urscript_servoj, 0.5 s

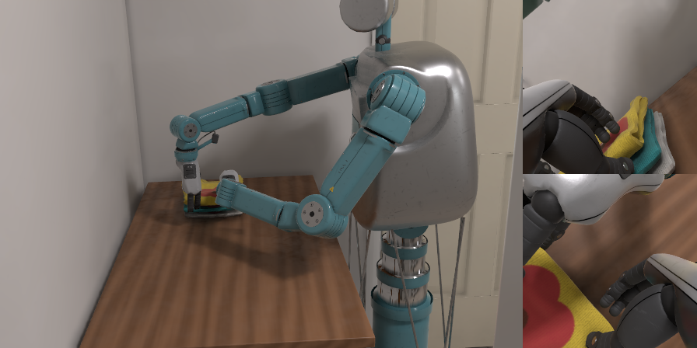R joints 85 -8 -88 28 81 -78 -67, 594 -67 69, 16 -57 -81, -17 79 -59, 31, tips 15 24 124, 21 70 125, 4 70 125. L joints 37 11 -43 79 93 -43 -69, 488 -90 69, 13 -63 -77, -16 75 -64, 31, tips 15 -24 124, 21 -70 125, 4 -70 125. Torso joints 289. Base. Camera 273 1538 683, 7 -95 -32, -100 -6 -3
servoj([1.4804, -0.1324, -1.5437, 0.4834, 1.4150, -1.3630, -1.1769]) # right
rq_move(172) # right
set_thumb([0.015, 0.024, 0.124]) # right
set_index([0.021, 0.070, 0.125]) # right
set_middle([0.004, 0.070, 0.125]) # right
servoj([0.6472, 0.1911, -0.7519, 1.3803, 1.6146, -0.7461, -1.1995]) # left
rq_move(172) # left
set_thumb([0.015, -0.024, 0.124]) # left
set_index([0.021, -0.070, 0.125]) # left
set_middle([0.004, -0.070, 0.125]) # left
set_torso([0.289])
set_base([0.000, 0.000, 0.0000])

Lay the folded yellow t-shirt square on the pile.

servoj([1.5107, -0.1444, -1.5022, 0.5016, 1.4478, -1.4194, -1.0986]) # right
rq_move(10) # right
set_thumb([0.015, -0.009, 0.124]) # right
set_index([0.021, 0.102, 0.125]) # right
set_middle([0.004, 0.103, 0.125]) # right
servoj([0.6802, 0.2582, -0.7530, 1.4641, 1.5802, -0.8010, -1.0491]) # left
rq_move(15) # left
set_thumb([0.015, 0.007, 0.124]) # left
set_index([0.021, -0.102, 0.125]) # left
set_middle([0.004, -0.103, 0.125]) # left
